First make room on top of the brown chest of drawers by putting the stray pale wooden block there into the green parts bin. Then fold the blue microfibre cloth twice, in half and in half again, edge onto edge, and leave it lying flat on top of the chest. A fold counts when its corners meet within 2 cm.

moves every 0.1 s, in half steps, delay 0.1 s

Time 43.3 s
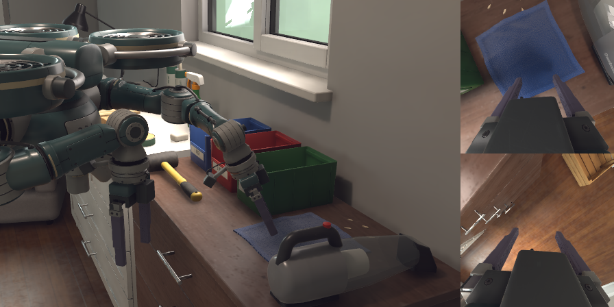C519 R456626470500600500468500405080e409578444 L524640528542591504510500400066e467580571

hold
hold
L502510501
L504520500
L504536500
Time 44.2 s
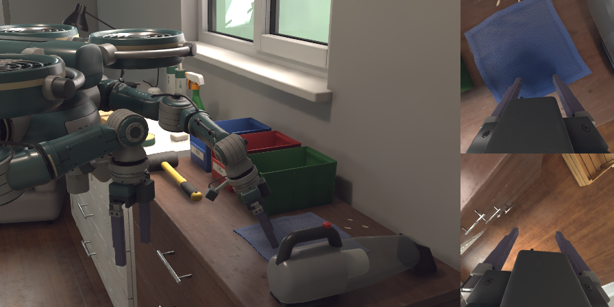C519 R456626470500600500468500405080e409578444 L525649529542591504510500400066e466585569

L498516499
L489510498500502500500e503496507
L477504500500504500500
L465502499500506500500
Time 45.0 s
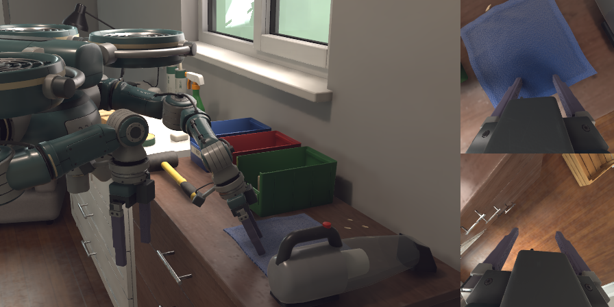C519 R456626470500600500468500405080e409578444 L517652528543590502504500400066e468585575

L456502498501506503500
L456502498502508501500
L456502498500508500500
L461502499499506502500
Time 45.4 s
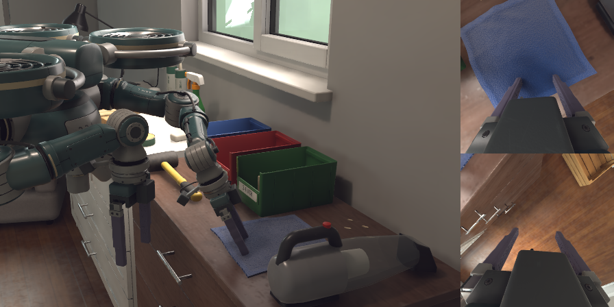C519 R456626470500600500468500405080e409578444 L507652527543590499498500400066e469584581

L468502499501504503500
L481502497
hold
L497502501500500500500
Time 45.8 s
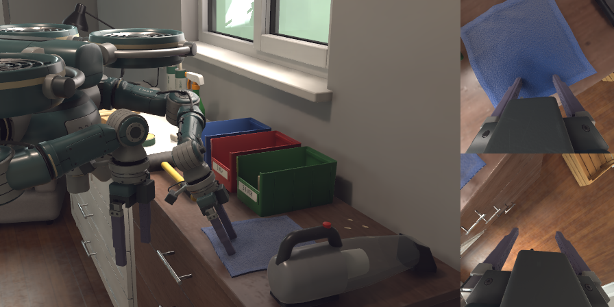C519 R456626470500600500468500405080e409578444 L502652527543590498496500400066e469585582

hold
hold
hold
L500492500
L500478496500502500490
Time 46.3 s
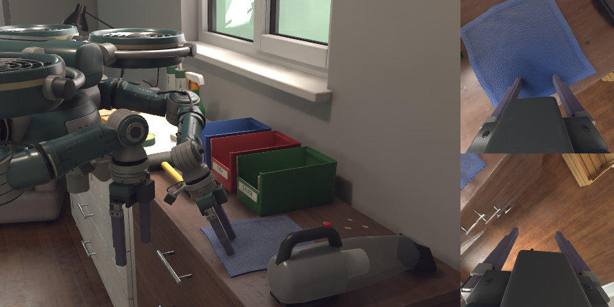C519 R456626470500600500468500405080e409578444 L502652527543590498496500400066e469585582

L504466479501504498490e501474484
R500500500 L507460459502506494468
L511466434502510489500
L514476417501514487500
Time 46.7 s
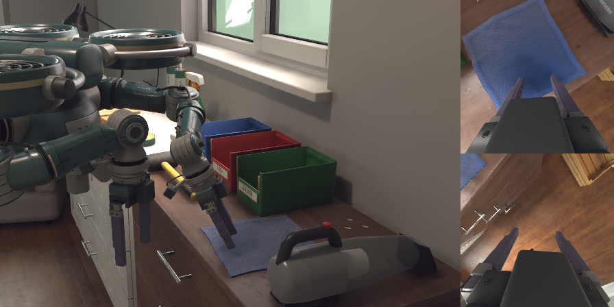C519 R456626470500600500468500405080e409579444 L503645521545589497492501400047e468580575

L515482412502514485500
L512484420501512487500
L508488439502510489500
L506492461500508493500
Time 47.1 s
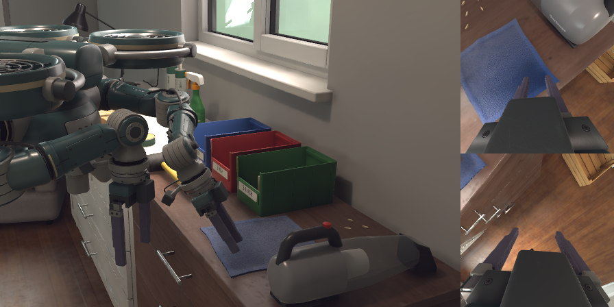C519 R456626470500600500468500405080e409579444 L505642505552585495484504401034e463581560

L505496482
hold
hold
hold
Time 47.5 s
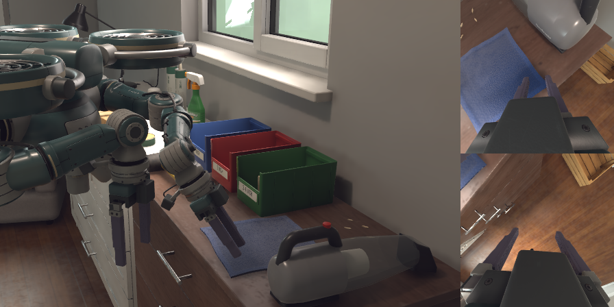C519 R456626470500600500468500405080e409579444 L506641501554584493481504402034e462581559

L503510499
L506522499
L506536499
L507544500
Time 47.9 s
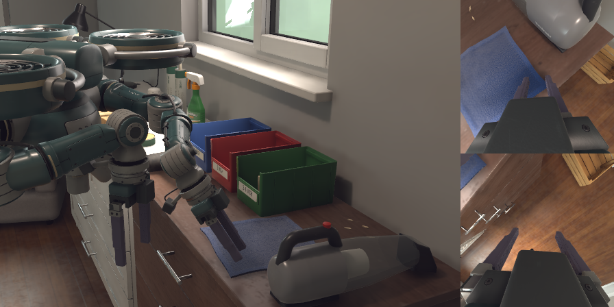C519 R456626470500600500468500405080e409579444 L507644501554584493481504402034e461582558

L507540500
L503530499501500498496
L501522498
L502516501500498500487
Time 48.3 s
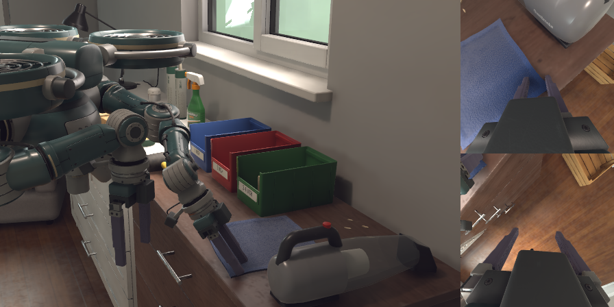C519 R456626470500600500468500405080e409579444 L508652501555583494481505402034e459588556

L501510503
L500508507499500502490
L501508513502500501490
L499508516502500501490
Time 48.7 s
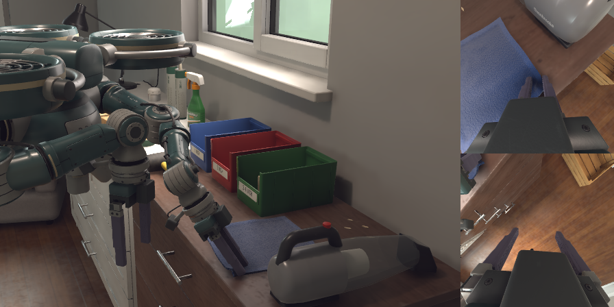C519 R456626470500600500468500405080e409579444 L508652501555583493481504402021e459588556

L499506516502500501490
L500506514502500501490
L500506514502498501493
L500506514502498501494
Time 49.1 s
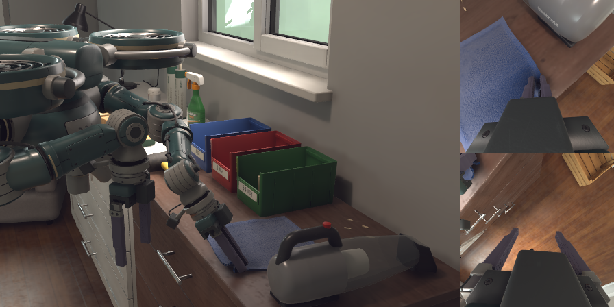C519 R456626470500600500468500405080e409579444 L508652503555583493481504402012e461588559

L500506512502500501494
L500506507502500501494e500494500
hold
L498506503502500501495
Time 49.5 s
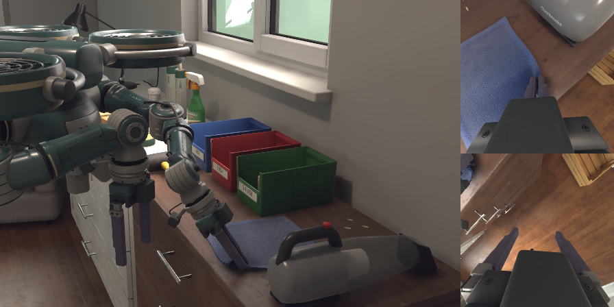C519 R456626470500600500468500405080e409578444 L509652504555583493482504402004e461587560

hold
hold
hold
hold
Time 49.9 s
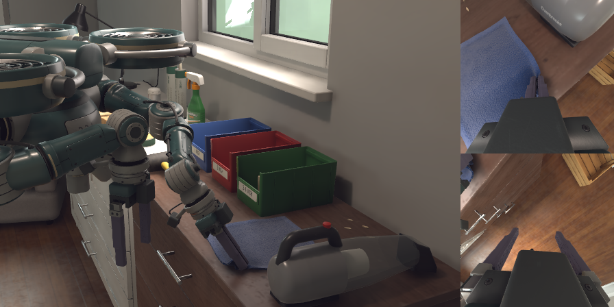C519 R456626470500600500468500405080e409578444 L509652504555583493481505402003e461587560

hold
L501498510502504504500
L507490519506510506500
L516474534511518509500
L521462542513524513500
L527462555510520514500
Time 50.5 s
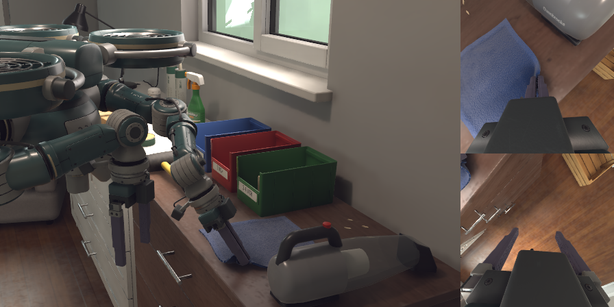C519 R456626470500600500468500405080e409578444 L511648509550586493472508404003e465583566

L531472567506512513500
L533484575501506513500
L531490579498500515500
L526494583494490517500
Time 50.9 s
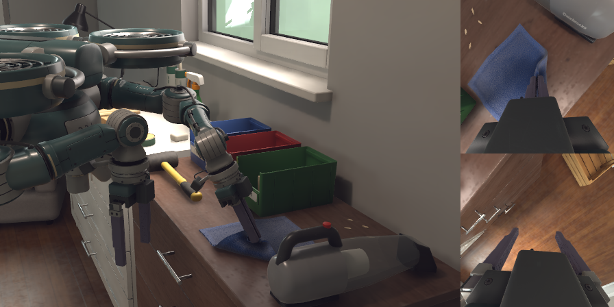C519 R456626470500600500468500405080e409578444 L516643521542590492464509407003e468580576

L519496583491478518500e507492561
L506498573488470519500e503492556
L496498563488468516500
L486498553488466516500
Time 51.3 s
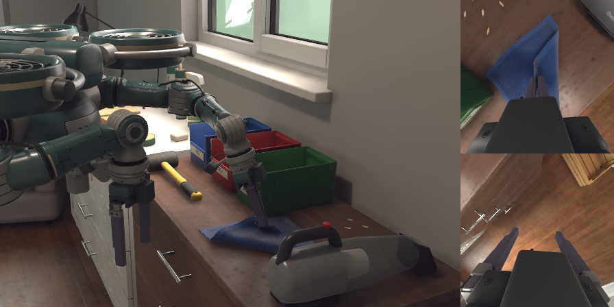C519 R456626470500600500468500405080e409579444 L520642537532594491476499403003e470579588

L480500544490464515500
L475500536490464515500
L471500531490464512500
L468500525489464510500
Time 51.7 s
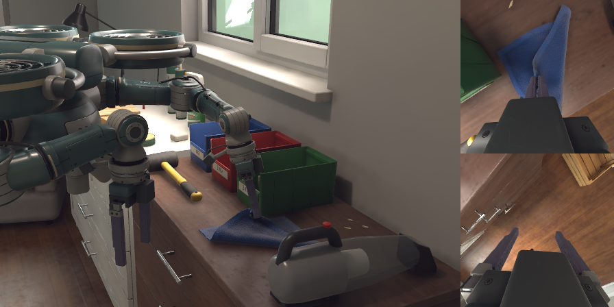C519 R456626470500600500468500405080e409579444 L516642547524596490501489401003e469579598

L465498518491464506500
L464498513492462505500
L462498507492462505500
L462498504491462506500
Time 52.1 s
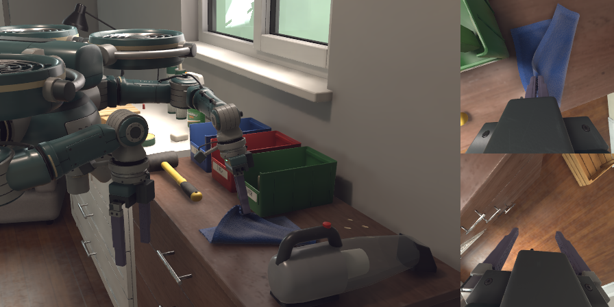C519 R456626470500600500468500405080e409579444 L508642551522597489530483406003e468579606

L461498499491462506500e496494514
L461500494492462505500
L464500489492464505500
L475502491493472503500
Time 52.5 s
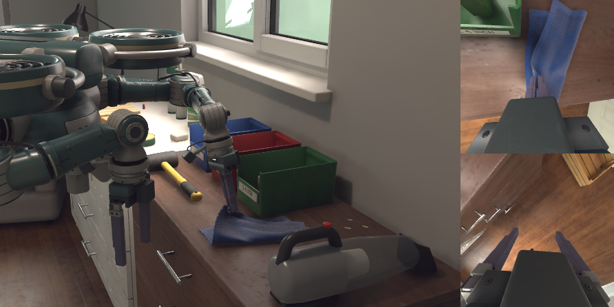C519 R456626470500600500468500405080e409578444 L501641551522597490552479417003e467578608

L483500494494482501500
L492500497497490501500
L498500499499496502500
L500500500
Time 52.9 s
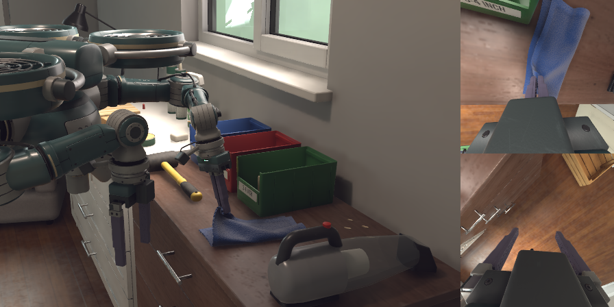C519 R456626470500600500468500405080e409579444 L497641550522597489563477426003e467579609

hold
hold
hold
L498502499500496500500
L495504497500492500500
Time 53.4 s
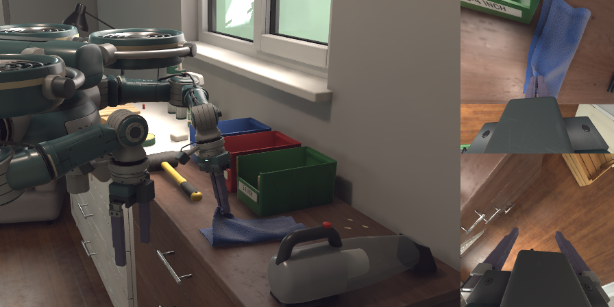C519 R456626470500600500468500405080e409578444 L497641550522597489564478427003e467579609

L493506493500486500500
L489506491500482500500
L490504494500484500500
L493502496500488500500
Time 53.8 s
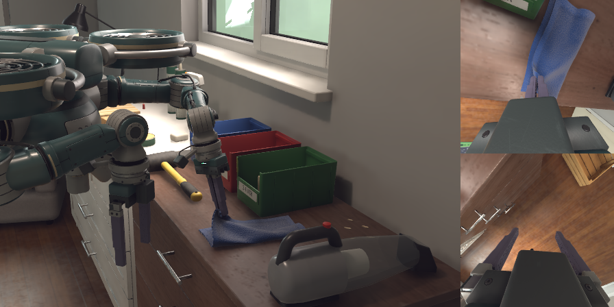C519 R456626470500600500468500405080e409578444 L495643548523597492572478434003e467580607

hold
L498500499
hold
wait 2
L500512496
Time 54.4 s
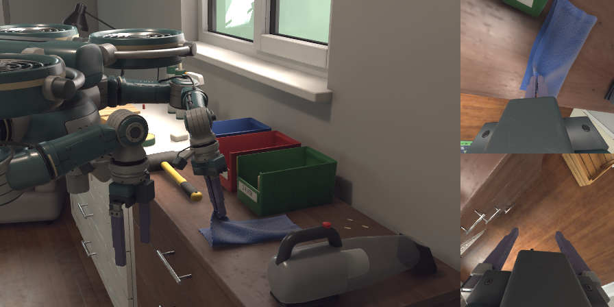C519 R456626470500600500468500405080e409579444 L495643548523597492573478436003e467580606

L500524493
L500532493
L500528493500500500517
L500518496
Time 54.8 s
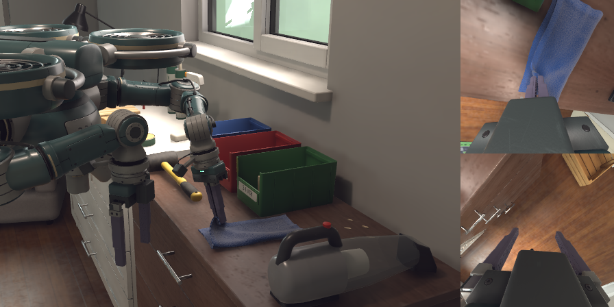C519 R456626470500600500468500405080e409579444 L495647547523597492573478436003e468582605

hold
hold
hold
L500500500
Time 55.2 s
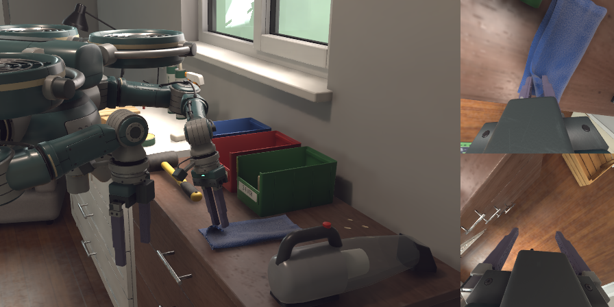C519 R456626470500600500468500405080e409578444 L495649546523597492573478436020e468583604

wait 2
L488502511
L477500518500502500518
L475488517503512499500
L481476507504524500500
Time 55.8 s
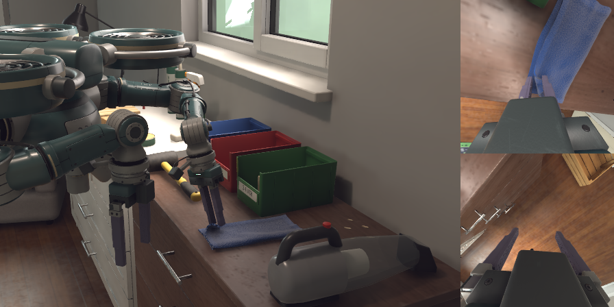C519 R456626470500600500468500405080e409579444 L492649549523597492572478435020e467583607

L490470496506532502500e502478501
L495474490506534502500e504476493
L497482489506538502500
L498490492506538502500
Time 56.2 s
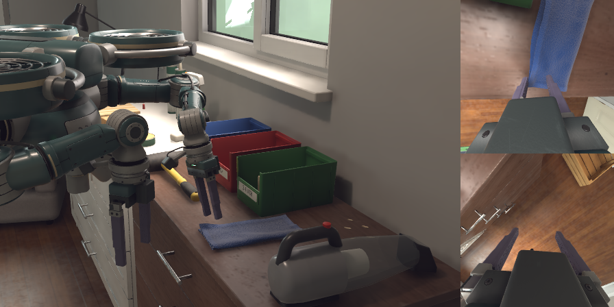C519 R456626470500600500468500405080e409578444 L490643548521597491555481419038e467579608

L500494493507538500500
L500496493507536500500
L498498492508536503500
L498498492508538503500
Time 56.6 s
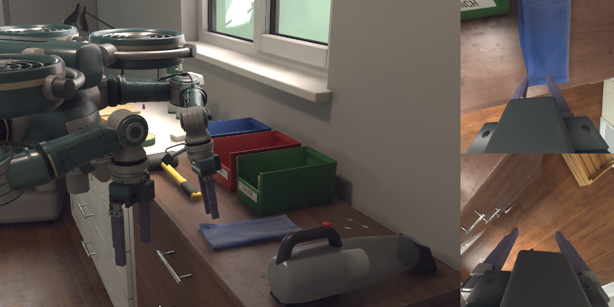C519 R456626470500600500468500405080e409579444 L489642546518598491531486406038e468578606

L500498493506538502500
L500498493507538500500
L499498490507536500500
L499498490506538502500
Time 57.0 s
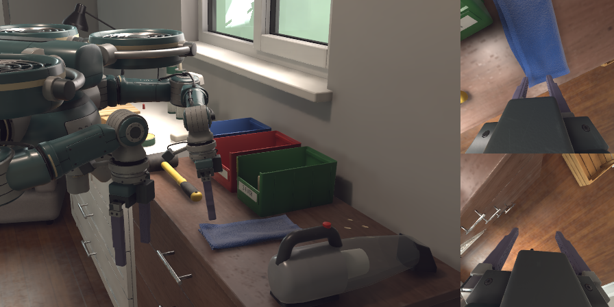C519 R456626470500600500468500405080e409579444 L489642545515599492505491401038e468578604

L501498491506538502500
L498496492506538502500
L499496490507538500500
L501498491507538500500
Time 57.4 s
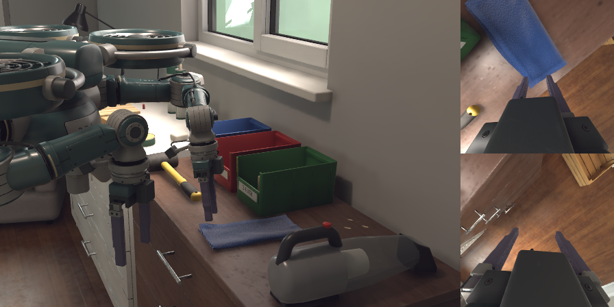C519 R456626470500600500468500405080e409579444 L489641542511599493475496403038e469577600

L501498491506536502500e504490486
L498498492506536502500
L499498490507538500500
L498498492507538500500
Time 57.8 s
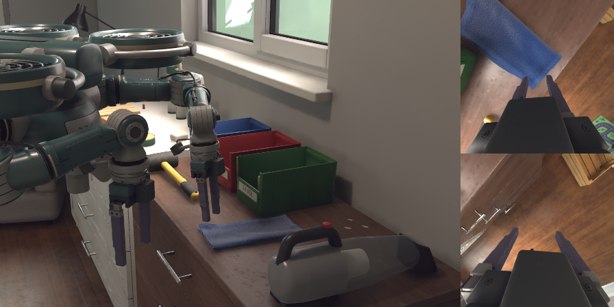C519 R456626470500600500468500405080e409578444 L489641541509599495453500412038e469576598

L501498491506538502500
L501498491506538502500
L501498491507538500500
L500498493507536500500
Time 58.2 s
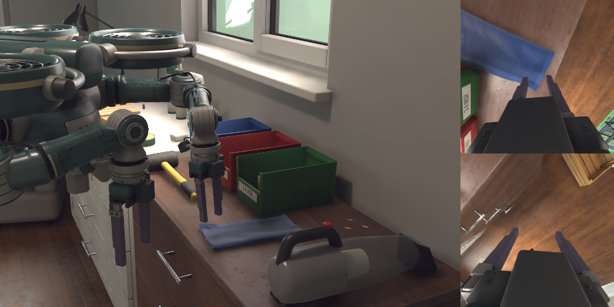C519 R456626470500600500468500405080e409579444 L489640539508600497430504428038e470576594

L500498493506536502500
L500498493506538502500
L501498491507538500500
L501498491507534500500
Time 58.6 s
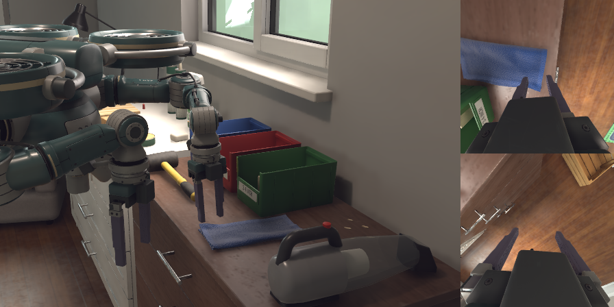C519 R456626470500600500468500405080e409578444 L489640537507600500414506450038e470575591

L500498493504526500500
L499498497502518501500
hold
hold
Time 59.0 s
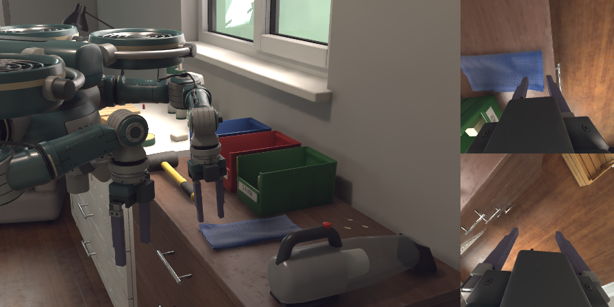C519 R456626470500600500468500405080e409578444 L489640536507600502406507465038e470575588

hold
L514504509
L532508520497500501500
L556514538492500502500
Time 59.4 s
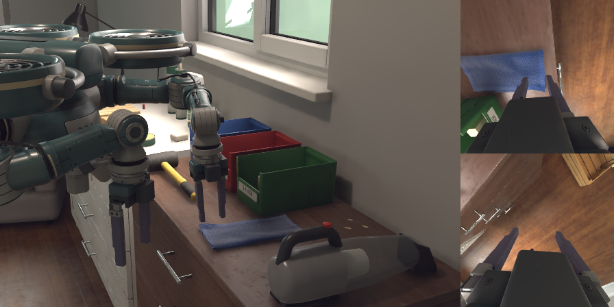C519 R456626470500600500468500405080e409578444 L491640537507600502406507465038e470575589

L575518550489500503500e497506538
L586520559487500501500
L587520557487500501500
L571530545490498501500
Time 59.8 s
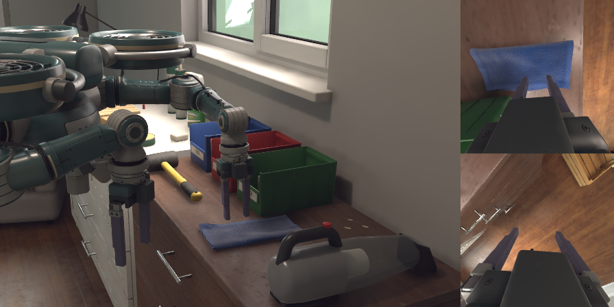C519 R456626470500600500468500405080e409579444 L506644548505600494406502465038e470577595

L553536529
L529534514498500499500
L512524503
L506514499500504500500
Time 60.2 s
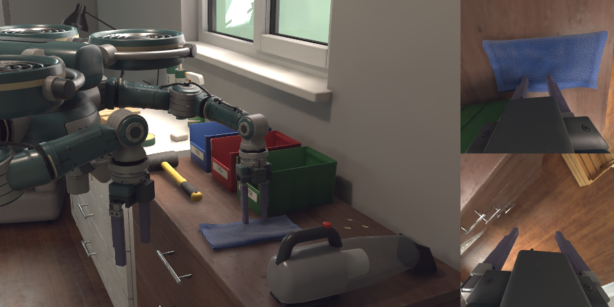C519 R456626470500600500468500405080e409579444 L516650553504599490407500464038e470582593

L507504497500506500500
L509500496500506500500
L508500498500506500500
hold
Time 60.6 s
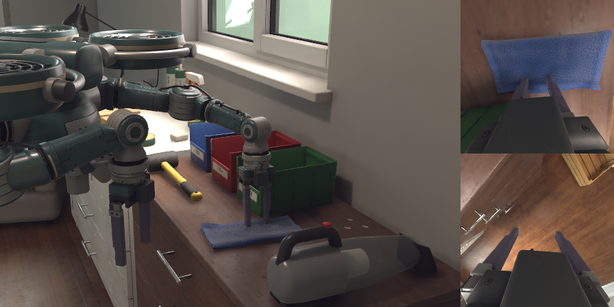C519 R456626470500600500468500405080e409579444 L517651553503599490405500468038e470583590

L501500498
hold
hold
hold
L501490503501500498508
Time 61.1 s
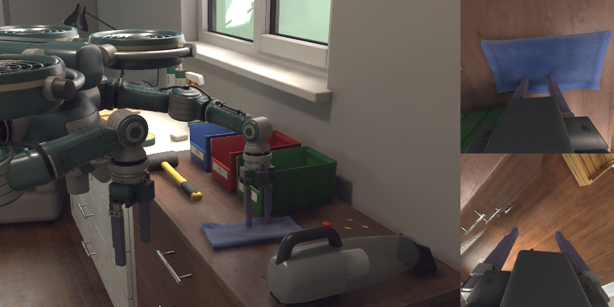C519 R456626470500600500468500405080e409579444 L518651553503599490405500469038e470583589

L501480503501502498500
L501482506502514497500
L503492507504524498500
L502498508505530496500
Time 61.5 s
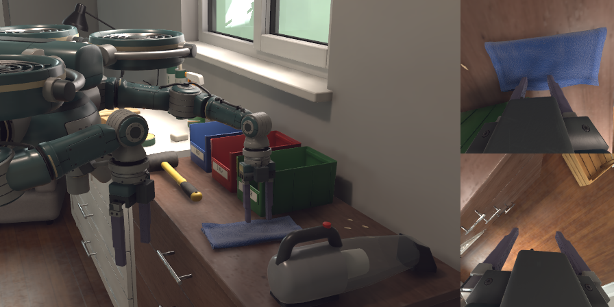C519 R456626470500600500468500405080e409579444 L518648554504599491403502475046e470582590

L502500508506534494500
L501502513506536494500
L503502514506536494500
L503502511506536494500
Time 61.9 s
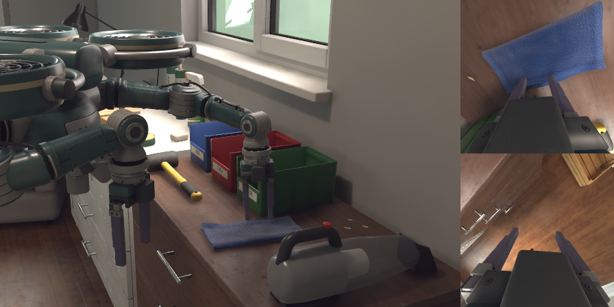C519 R456626470500600500468500405080e409579444 L518648556506600494400506499046e470582591

L503502511506536494500
L503502511506534494500
L504502509506530494500
L503506507503520495500e500494507
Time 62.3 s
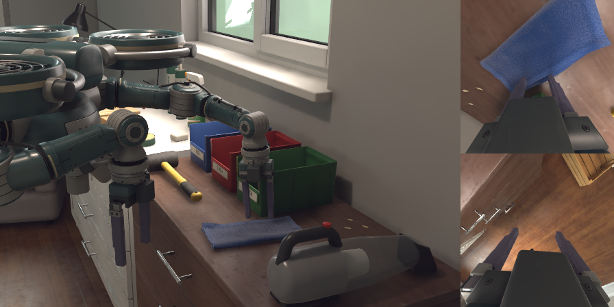C519 R456626470500600500468500405080e409579444 L519649558509600496404510524046e470582594

L502512504501512498500
L501516503
L498518499
hold
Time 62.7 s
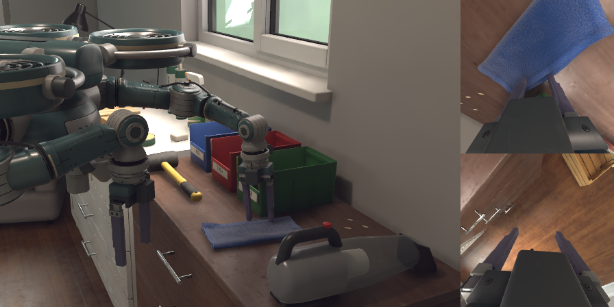C519 R456626470500600500468500405080e409579444 L519651559510599497406510532046e470582594

L500504500500500500507
hold
hold
hold
hold
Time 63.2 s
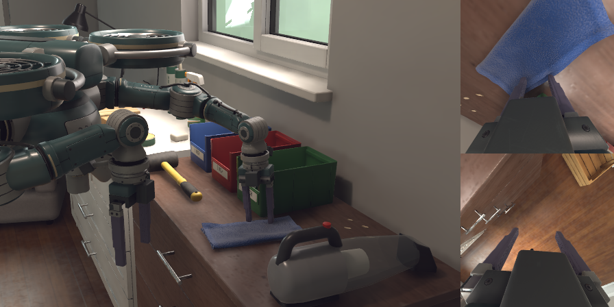C519 R456626470500600500468500405080e409579444 L519652559510599497406510532046e470582594

hold
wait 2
L500502500502500501500
L500502500502500504506
L501502498
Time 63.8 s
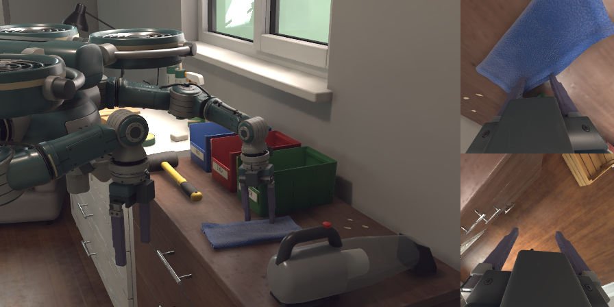C519 R456626470500600500468500405080e409579444 L519652559510599497406510532053e470582593

L504502498501500503511
L506502499
L507502497
hold
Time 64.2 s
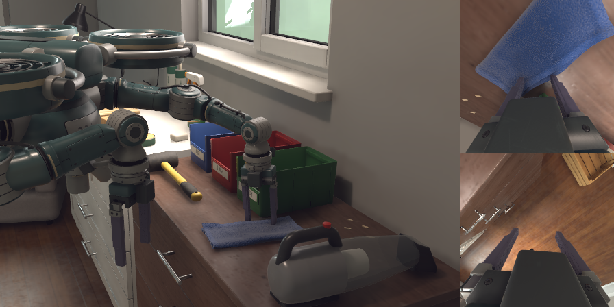C519 R456626470500600500468500405080e409579444 L520652558507600498406508532061e470583590

hold
L500502500500500500500
hold
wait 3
L498488499
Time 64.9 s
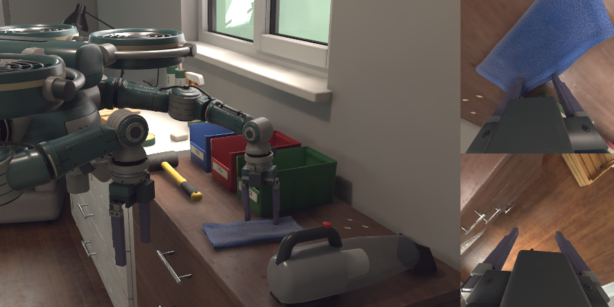C519 R456626470500600500468500405080e409579444 L520652558507600498406507532064e470583589

L493474496500498500490
L479470484500488500490
L464476475500476500474
L450482466500468500500
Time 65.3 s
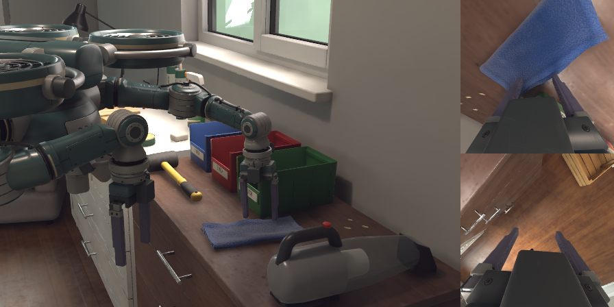C519 R456626470500600500468500405080e409579444 L518648557507600498405507529062e470581591

L444484462500464500500
L442484461500464500500
L442484461499462502500
L441482458499462502500e502484489
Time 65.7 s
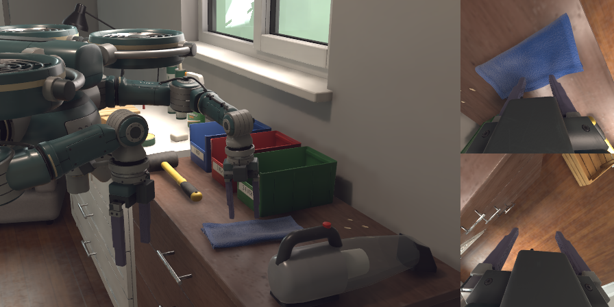C519 R456626470500600500468500405080e409579444 L507645550508600500401508506045e470578594

L443484459499464502500
L444484462499464502500
L447486464499466502500
L460490473502474501500
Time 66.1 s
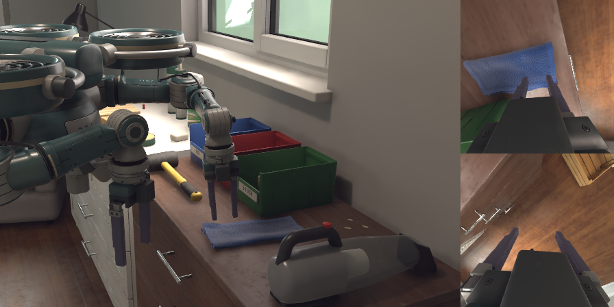C519 R456626470500600500468500405080e409579444 L495641541508600501402508480038e470576592

L474492481502484501500
L488496493499492502500
hold
hold
